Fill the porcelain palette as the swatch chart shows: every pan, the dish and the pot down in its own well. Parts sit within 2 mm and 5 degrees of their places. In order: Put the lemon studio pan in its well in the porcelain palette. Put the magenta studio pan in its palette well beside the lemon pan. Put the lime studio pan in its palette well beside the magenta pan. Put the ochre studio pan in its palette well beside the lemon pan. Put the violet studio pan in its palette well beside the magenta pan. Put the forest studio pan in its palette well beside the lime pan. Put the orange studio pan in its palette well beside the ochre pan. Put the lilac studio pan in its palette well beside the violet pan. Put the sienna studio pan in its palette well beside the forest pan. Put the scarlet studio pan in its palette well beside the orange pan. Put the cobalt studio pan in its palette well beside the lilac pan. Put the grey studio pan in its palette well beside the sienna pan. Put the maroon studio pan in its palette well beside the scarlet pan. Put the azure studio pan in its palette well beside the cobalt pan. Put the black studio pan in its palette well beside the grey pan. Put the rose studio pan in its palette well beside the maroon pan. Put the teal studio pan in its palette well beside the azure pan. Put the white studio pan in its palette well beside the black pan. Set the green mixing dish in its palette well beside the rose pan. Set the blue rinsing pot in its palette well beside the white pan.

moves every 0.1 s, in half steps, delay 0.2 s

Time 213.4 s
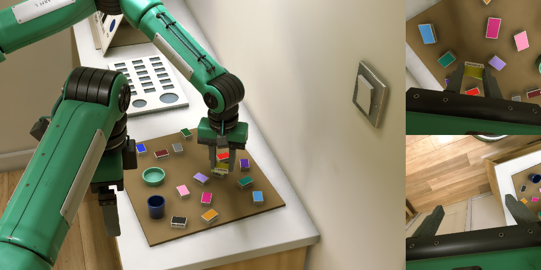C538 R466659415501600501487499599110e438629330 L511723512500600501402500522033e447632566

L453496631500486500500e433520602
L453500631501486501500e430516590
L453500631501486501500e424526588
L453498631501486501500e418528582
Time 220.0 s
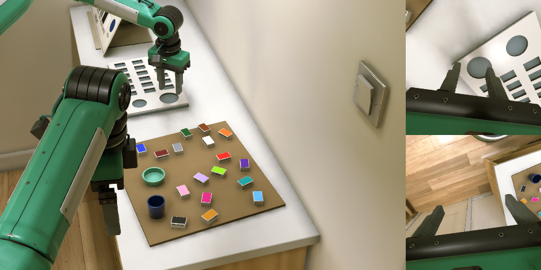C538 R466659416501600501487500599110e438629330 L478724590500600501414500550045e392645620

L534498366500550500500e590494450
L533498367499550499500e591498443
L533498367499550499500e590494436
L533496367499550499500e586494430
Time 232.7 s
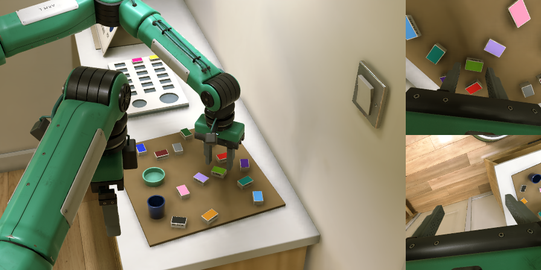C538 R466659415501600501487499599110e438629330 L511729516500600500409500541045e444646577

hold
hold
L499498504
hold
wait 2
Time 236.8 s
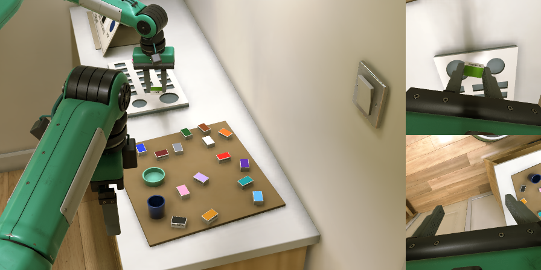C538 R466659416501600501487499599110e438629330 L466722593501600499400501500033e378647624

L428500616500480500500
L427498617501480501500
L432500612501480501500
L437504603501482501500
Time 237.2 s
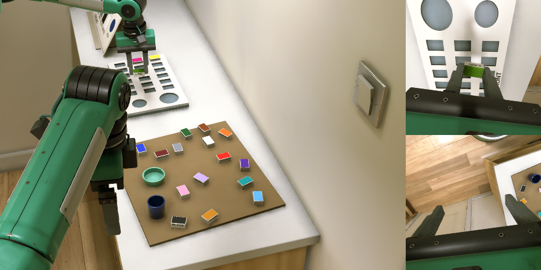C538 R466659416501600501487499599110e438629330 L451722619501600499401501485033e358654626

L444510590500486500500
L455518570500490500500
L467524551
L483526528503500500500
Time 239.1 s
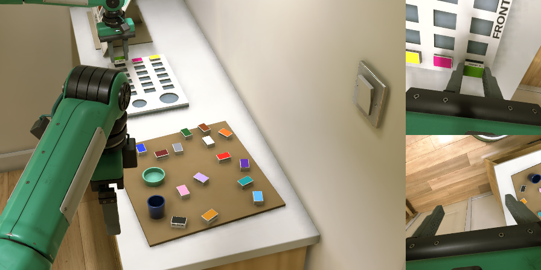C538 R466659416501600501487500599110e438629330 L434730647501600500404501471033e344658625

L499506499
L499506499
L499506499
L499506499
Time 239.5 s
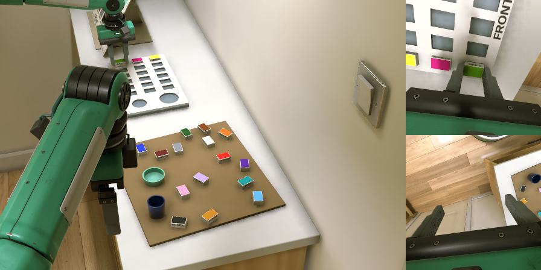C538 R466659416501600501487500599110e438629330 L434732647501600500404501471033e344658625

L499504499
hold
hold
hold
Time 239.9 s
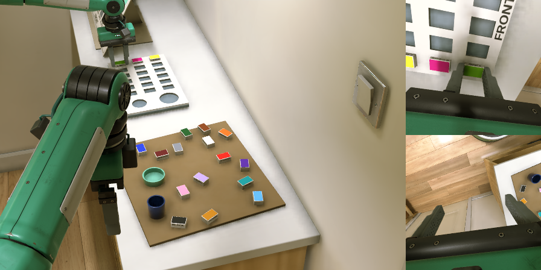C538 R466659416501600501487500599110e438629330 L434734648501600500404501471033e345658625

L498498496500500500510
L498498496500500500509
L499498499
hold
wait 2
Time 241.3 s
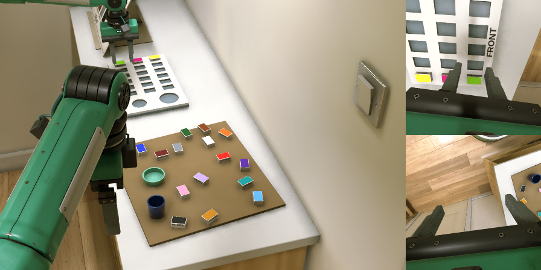C538 R465659416501600500487500599110e438629330 L440724634501600500401501487042e346657625

L552496371500562500500
Re501500501 L552498371500562500500e582478500
L554498371500562500500
L554496371499562499500
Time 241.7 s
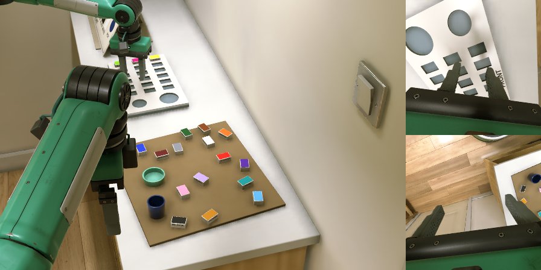C538 R466659416501600500487500599110e438629330 L451724608500600500405500531045e357655626

L552498371497562500500
L553498372500562500500e614476474
L554496371500562500500
L554496371500562500500
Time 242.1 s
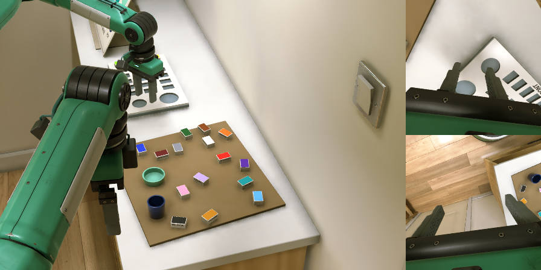C538 R466659416501600500487500599110e438629330 L462724581500600500428500569045e377651624

L552498373499560499500
L552498373499560499500e615490440
L553498372499562499500e613486431
L554496371501562499500
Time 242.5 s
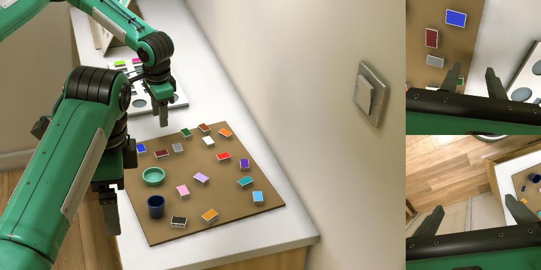C538 R466659416501600500487500599110e438629330 L474724551500600500471500596045e408646613

L553496372501562499500
L552496373499562499500
L552500373499562499500e593504403
L552500376500560500500e587500395
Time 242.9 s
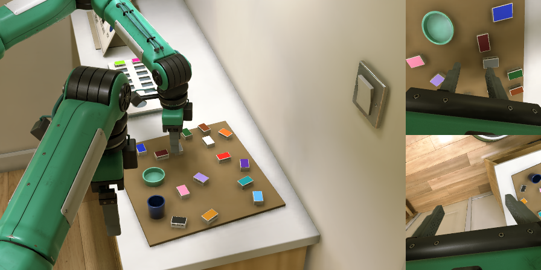C538 R466659415501600501487500599110e438629330 L485723527500600501511499599045e425645600

L552498373500560500500
L551502378499558499500
L547504388499554499500
L540508404500544497500e546516403
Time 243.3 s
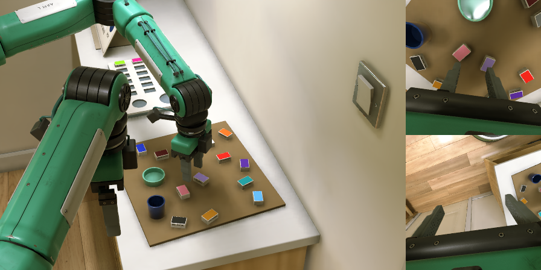C538 R466659415501600501487499599110e438629330 L497724497500600500556500583045e446647573

L532512424500526497500e534516419
L523518443e524518435
L512524470
L504522490
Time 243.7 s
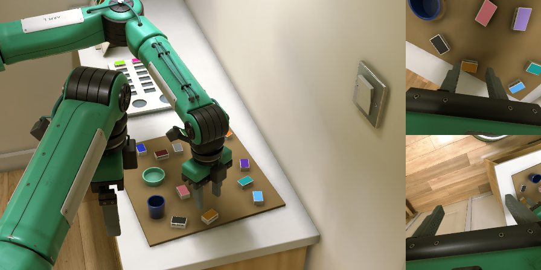C538 R466659415501600501487499599110e438629330 L504726481501600500573499569045e453649559

L501512501
L500502503500500500500
L499498501
hold
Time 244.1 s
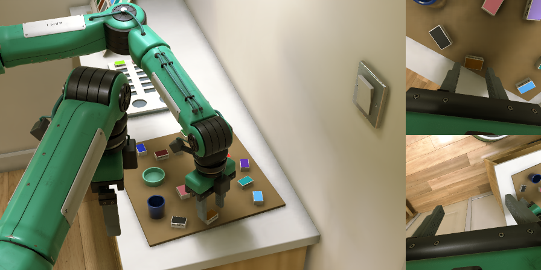C538 R466659415501600501487499599110e438629330 L505730478501600500572499569045e454652554

hold
hold
L496500504
L497500506
hold
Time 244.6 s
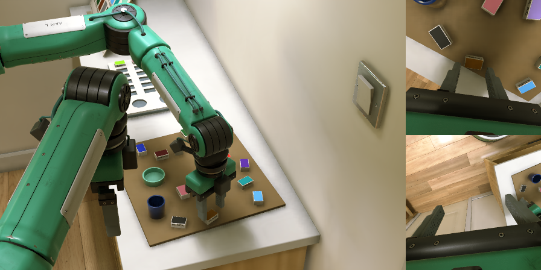C538 R466659415501600501487499599110e438629330 L505730478501600500573499569045e454652554

L497498503
hold
hold
L496504502499502499500
L493512505
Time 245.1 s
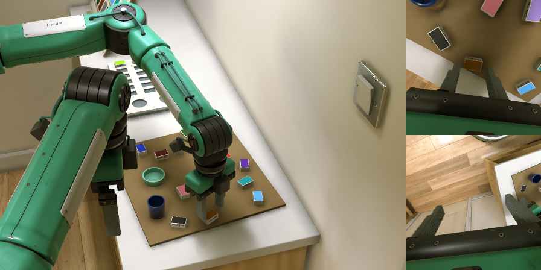C538 R466659415501600501487499599110e438629330 L505730479501600500573499569045e454653555

L493518505500502500500
L496518502
L497514500
L499508501
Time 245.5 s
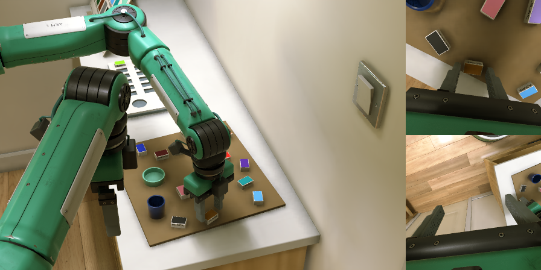C538 R466659415501600501487499599110e438629330 L504733479501600500574499568045e454654556

hold
hold
L499498501500500500480
hold
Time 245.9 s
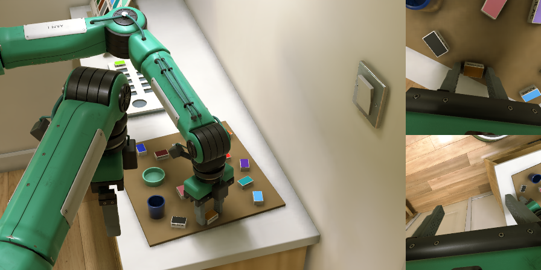C538 R466659415501600501487499599110e438629330 L504735479501600500574499568045e454655555

hold
hold
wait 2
L499484501
L496468504
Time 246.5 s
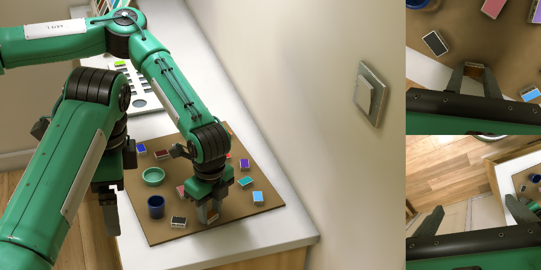C538 R466659415501600501487499599110e438629330 L504735479501600500574499568033e454655555

L494450519499498499500e494470519
L489442539499492499500
L479450576499472501500
L472468607499452501500e460480591
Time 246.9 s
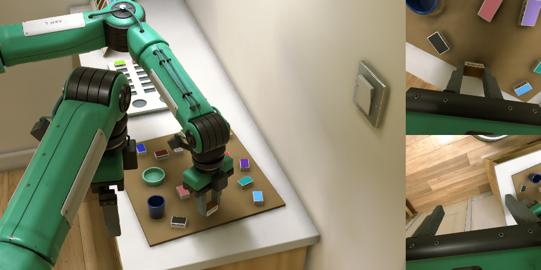C538 R466659415501600501487499599110e438629330 L504728481501600500573499569033e453652557

L468484626499442501500e450482598
L467492630500438500500e443488597
L465496632501436501500e436494596
L465498632500436503500e431496589
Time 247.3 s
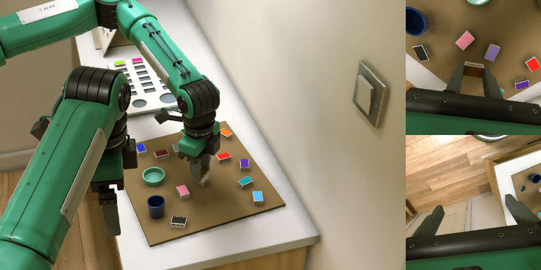C538 R466659415501600501487499599110e438629330 L498722504501600499545500589033e445646575

L467500630499436501500e427500585
L467498630500436500500e424504579
L467498630500436500500e422504572
L465500632500438500500e420506565
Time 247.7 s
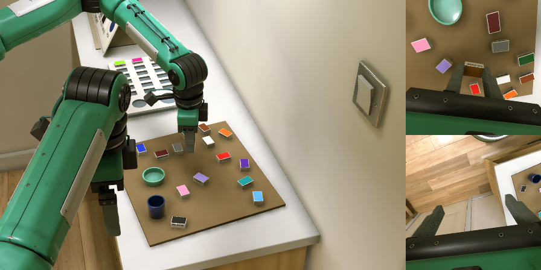C538 R466659415501600501487499599110e438629330 L492722531501600499500501600033e430645595

L467498630500438500500e419504558
L465498632501436501500e420504551
L467498630501436501500e420506546
L467498630500436500500e422508540
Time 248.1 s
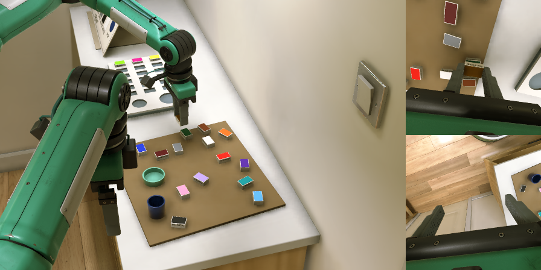C538 R466659416501600501487499599110e438629330 L484722562501600500450501587033e408646613

L467500630500438500500e425508534
L467498630500438500500
L467496627500438500500
L467498627500436500500
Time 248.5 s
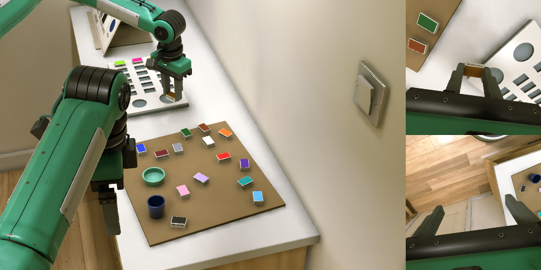C538 R466659416501600501487499599110e438629330 L479722586501600499420501560033e395647619

L467498627501436501500
L467498627501436501500e461506510
L467500627500438500500e466500507
L469500621500442500500
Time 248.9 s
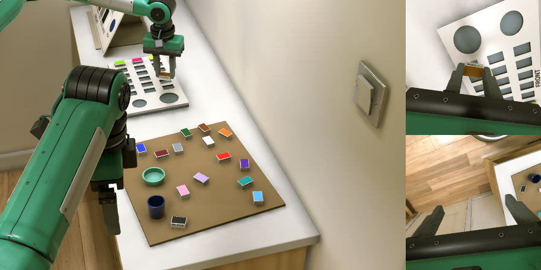C538 R466659416501600501487499599110e438629330 L472722613500600499402501517033e381650623

L472504610500448500500
L474508596501458501500
L479518576503476500500
L486522553
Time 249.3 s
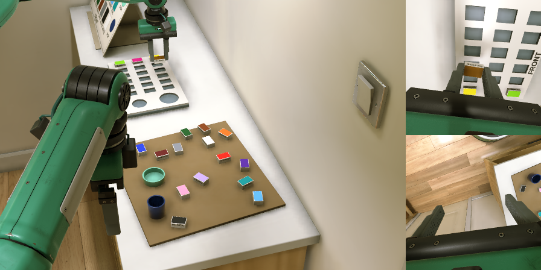C538 R466659416501600501487500599110e438629330 L466723638500600498403500477033e375651625

L491524527
L497520509
L499512499
hold
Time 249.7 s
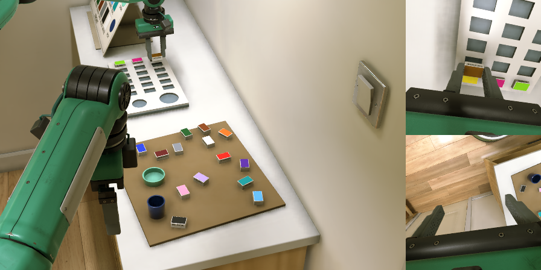C538 R466659416501600501487500599110e438629330 L464728648500600499404500471033e375653625

hold
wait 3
L501496496
L500494494
L500494494
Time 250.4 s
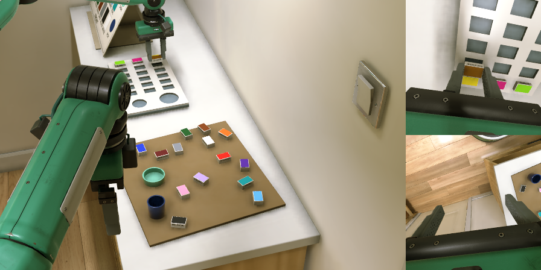C538 R466659416501600501487500599110e438629330 L464729648501600500404500471033e375653625

hold
hold
hold
L499506499
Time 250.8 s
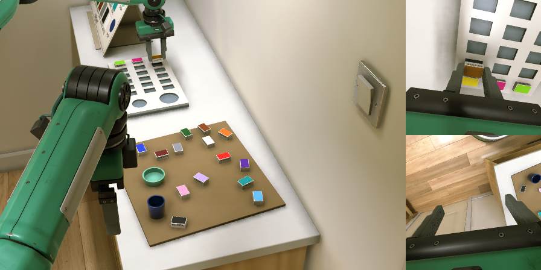C538 R466659416501600501487500599110e438629330 L464729648501600500404500471033e375653625

L499512499
L499512499
L499508499
L497506497
L497506497
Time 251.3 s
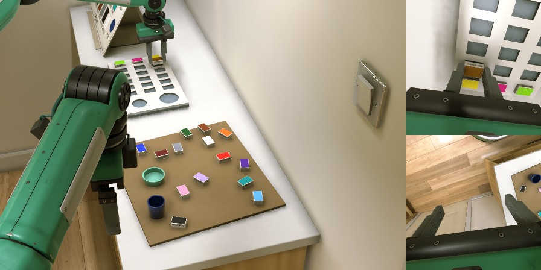C538 R466659416501600501487500599110e438629330 L464731648500600500404500471033e376654625

L499506499
L499508499
hold
hold
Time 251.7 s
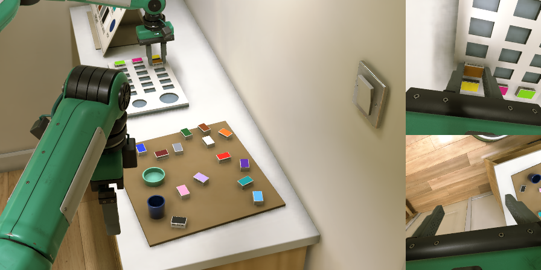C538 R466659416501600501487500599110e438629330 L464733648501600500404501471033e376654625

L499500499500498500510
L499500499500498500509
hold
hold
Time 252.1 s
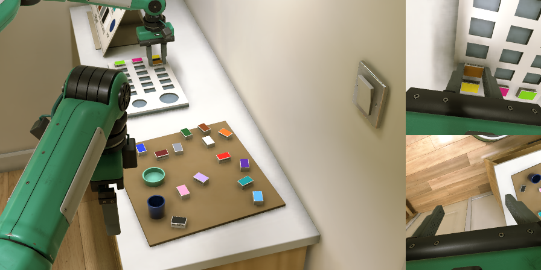C538 R466659416501600501487500599110e438629330 L464734648500600500404500471041e376654625

hold
hold
L497482497
L500466494500502500500
L510454474500508500500e507484498
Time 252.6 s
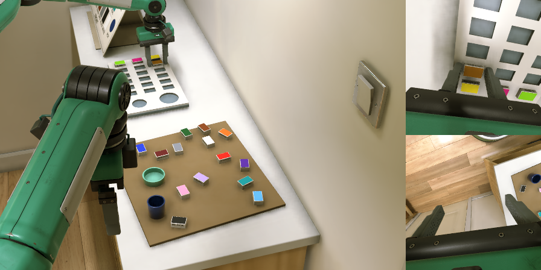C538 R466659416501600501487500599110e438629330 L464733648500600500405500470042e376654625

L525454447500516500500e514484497
L542464416500532500500e528484493
L553478393500546500500e545486490
L559488380500552500500
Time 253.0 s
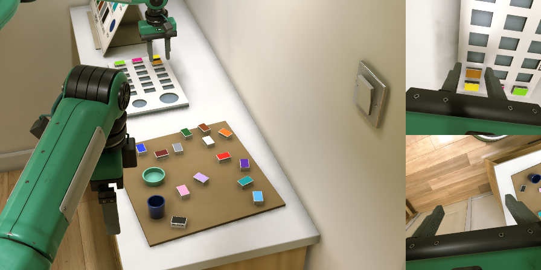C538 R465659416501600500487500599110e438629330 L469725638501600499402501482042e378651624

L560496376500556500503
L562496377500556500500
L559498377500556500500e574490473
L560496376499556499500e582490467
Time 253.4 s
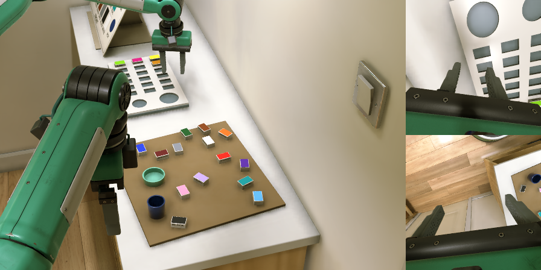C538 R466659416501600501487500599110e438629330 L480724616500600500401500517045e387650622

L560496376499556499500e585492461
L560496376501556499500e587498456
L560498376501558499500e587498450
L560498376500558500500e588500443
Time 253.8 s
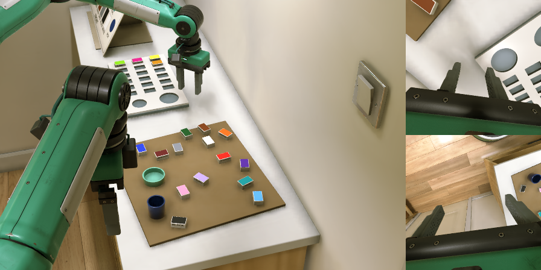C538 R466659416501600501487500599110e438629330 L493724590500600500416500555045e402648616

L562498377499556499500e590502436
L560498379499554499500e586506430
L560498376500556500500e586508422
L559498380501556499500e583510416
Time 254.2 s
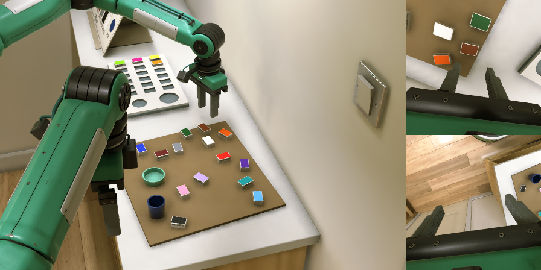C538 R466659416501600501487500599110e438629330 L506724565501600500446501584045e420647604

L558498382500554497500e575506414
L551502392499550499500
L545506408500542500500
L537512425500526500500
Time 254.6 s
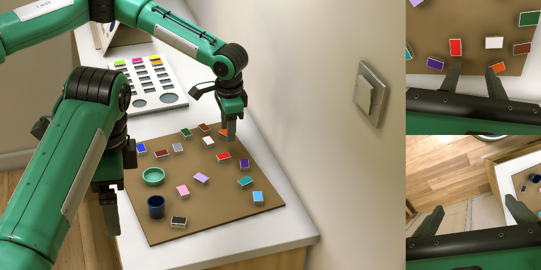C538 R466659415501600501487499599110e438629330 L520724537501600500487500599045e440649583

L528516444500512497500
L514520467
L505520488
L500512500
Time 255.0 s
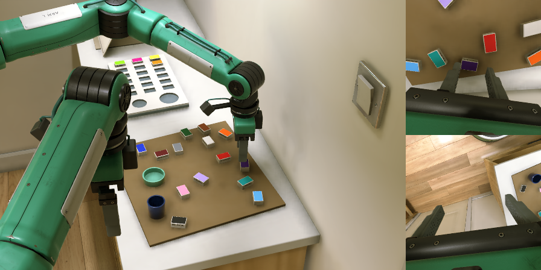C538 R466659415501600501487499599110e438629330 L526727525500600500500500600045e446652574

L497504500500500500500
L497498500
hold
hold
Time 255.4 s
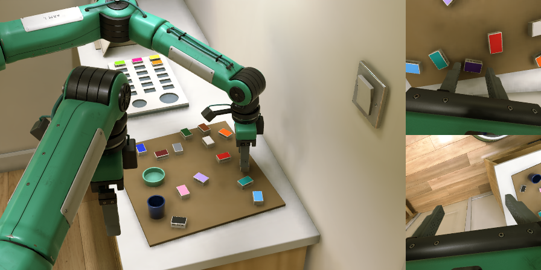C538 R466659415501600501487499599110e438629330 L526730524501600500500500600045e447654572

hold
L497498503
L496500504
hold
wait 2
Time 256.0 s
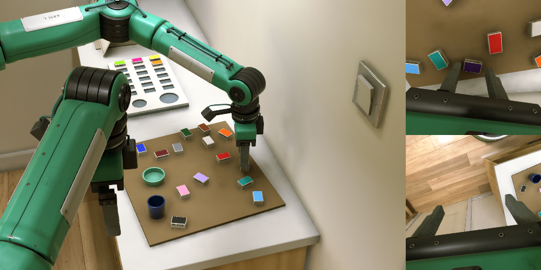C538 R466659415501600501487499599110e438629330 L526730524501600500500500600045e447654572

L503504500
L506512497500498500500e508506483
L503518497
L500518500
L499514501
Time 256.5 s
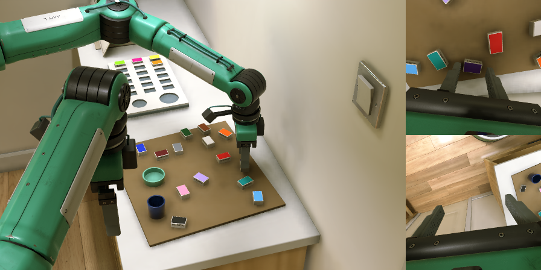C538 R466659415501600501487499599110e438629330 L527732524501600500499500600045e448655571

L499508501
hold
L497500500
L497498500500500500480
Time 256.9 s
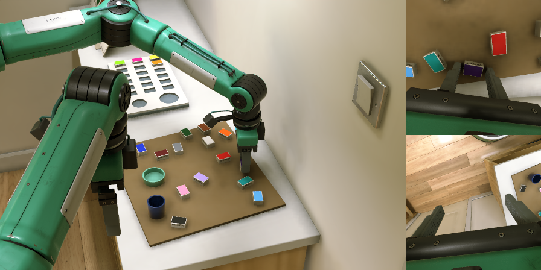C538 R466659415501600501487499599110e438629330 L527735524501600500499500600045e448656570

hold
hold
hold
hold
